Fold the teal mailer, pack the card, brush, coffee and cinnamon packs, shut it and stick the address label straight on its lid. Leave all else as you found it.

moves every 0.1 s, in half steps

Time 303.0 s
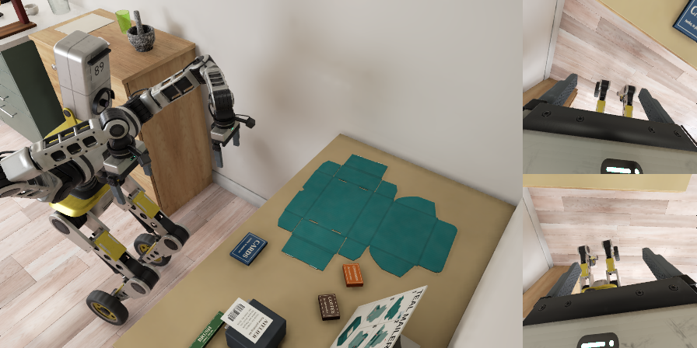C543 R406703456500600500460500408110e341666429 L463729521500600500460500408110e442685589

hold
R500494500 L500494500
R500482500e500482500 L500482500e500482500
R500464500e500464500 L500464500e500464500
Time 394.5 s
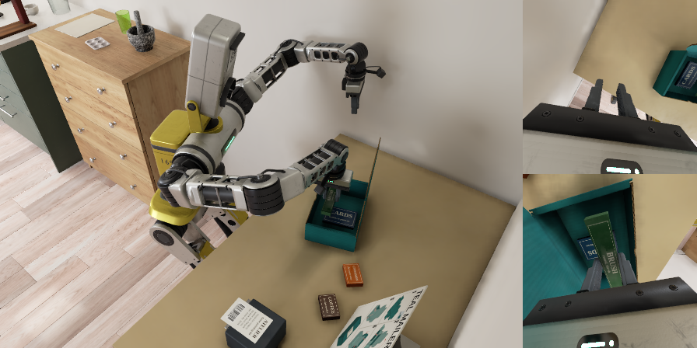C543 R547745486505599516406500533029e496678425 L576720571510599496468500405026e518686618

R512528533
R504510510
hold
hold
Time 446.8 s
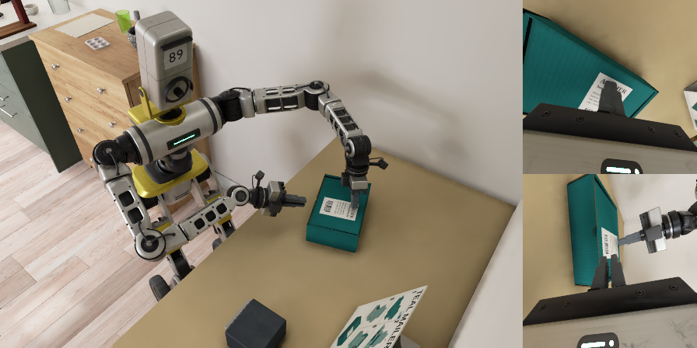C543 R524743481594532516531405505006e413740435 L565751481503598481500481402000e539695559

R427460463498500514514e454442444 L493490495520534489516
R411478448497500523500e434436440 L492504492525544487500
R402490440495500528527e422434444 L492508494524542488520
R397494435494500530500e412434450 L494522498516526494500
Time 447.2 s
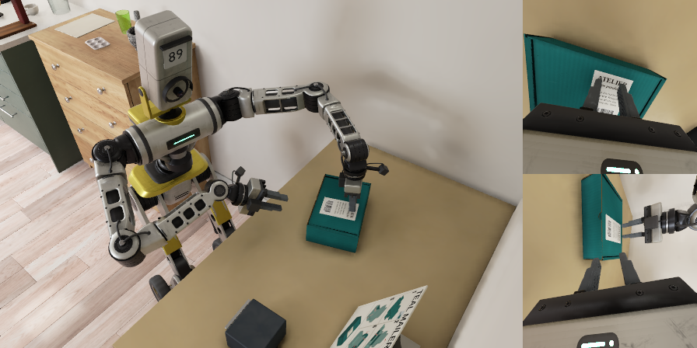C543 R506737471588545514545411508045e400727422 L564750480508600495471498404032e539693551

R395496435496500531505e407432459 L498538499
R393494434496500531500 L500530500
R393494434496498531500 L498510499
R394494432496498531500 L495492502
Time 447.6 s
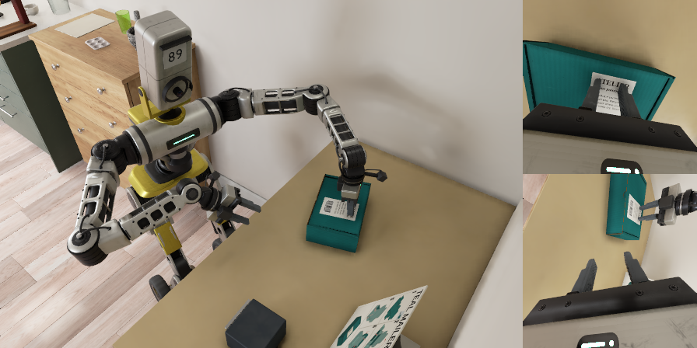C543 R483736457576564512563423511050e379714416 L564754480509600497467500405032e539694550

R393494434496500531500 L482476506
R392492436496500531500 L454478516
R400494439497500529500e421468513 L432498524
R436496460499500519500 L456522516
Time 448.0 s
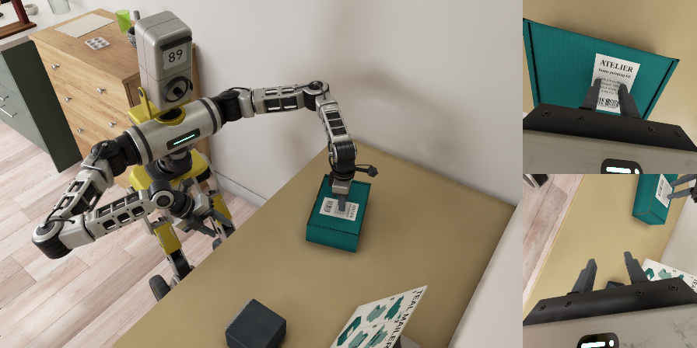C543 R461734443561579510578438513050e360707417 L555751483508600498468500405032e539693555

R476500484499500508500 L492532503
L508526497
L505510498
L499492502
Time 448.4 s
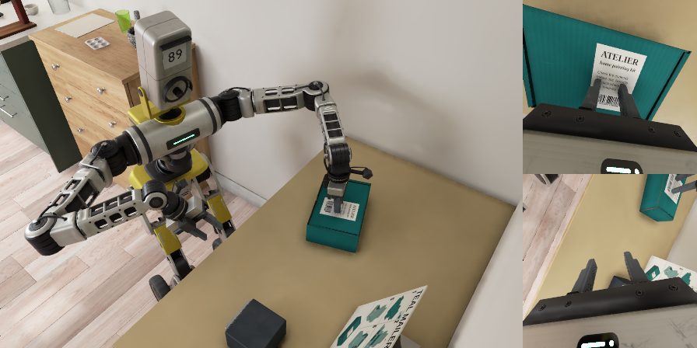C543 R458734442558581510580441513050e358706418 L554754483508600497468500405032e539694556

L488474504e498484510
L455478514e499484519
L432500524e499494528
L456524516
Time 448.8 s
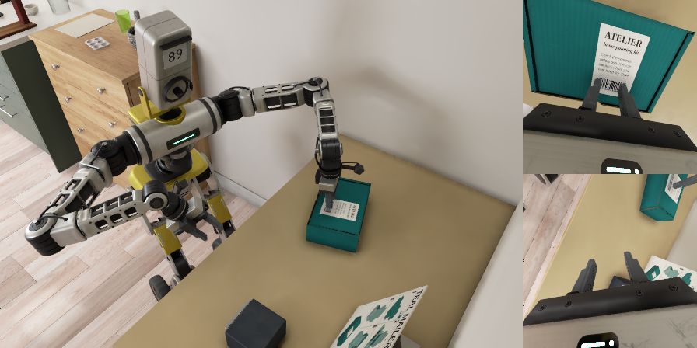C543 R458734441558581510580441513050e358706418 L545752486508600497468500405032e539692559

L492532503
L508524497
L505508498
L505492498
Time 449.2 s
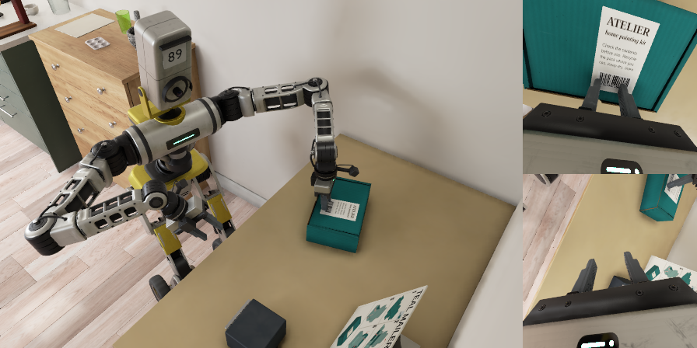C543 R458734441558581510580441513050e358706418 L544754486508600497468500405032e539693559

L504472500
L503472499
L500486500
hold
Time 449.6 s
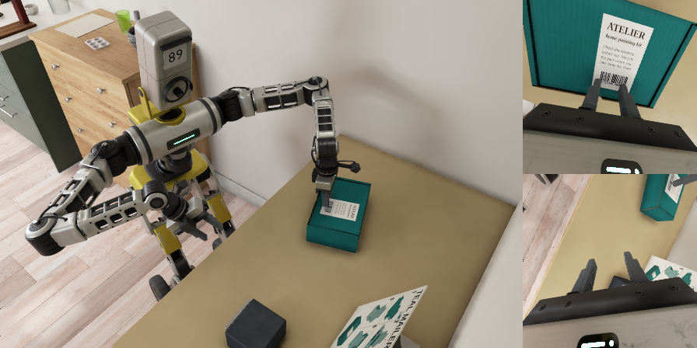C543 R458734441558581510580441513050e358706418 L545750486508600498468500405032e539692560

hold
L491454507
L476410516500500500503
L448406537
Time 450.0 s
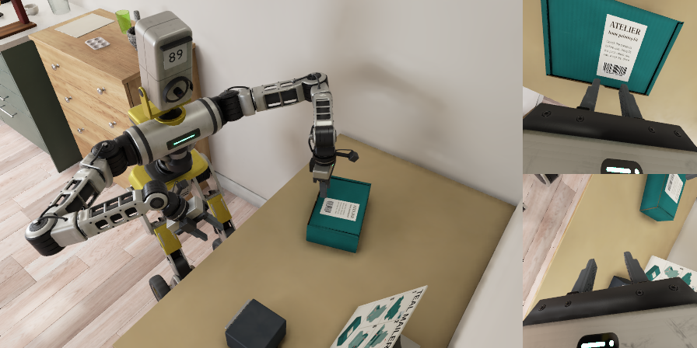C543 R458734441558581510580441513050e358706418 L541738488508600497468500405035e538689561

L420430556501500503509e492476546
L409442568e490480550
L404444568501500503506e490484546
L404446568e488484538
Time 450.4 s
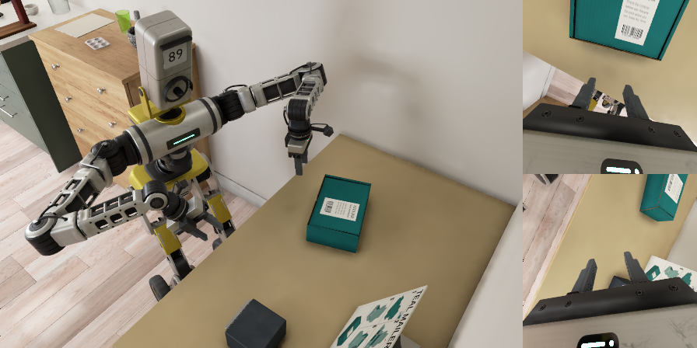C543 R458734441558581510580441513050e358705418 L521725502507600497468500405050e536685571

L404444568503500503500
L402444570502500505500
L402444570
L402444570e484466517
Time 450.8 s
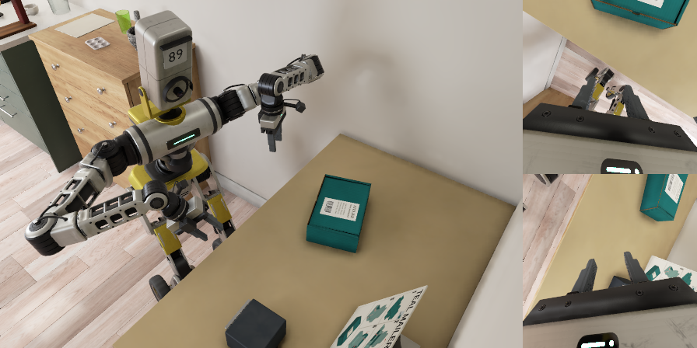C543 R458734441558581510580441513050e358706418 L501713517506600497468500405050e533681577

L408448564503500503500e482460512
L442468541
hold
hold
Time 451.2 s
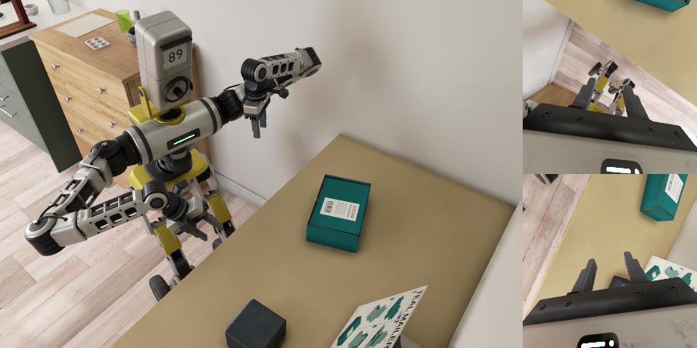C543 R458734441558581510580441513050e358706418 L491708524505600498468500405050e531675579

L500500500
hold
hold
hold
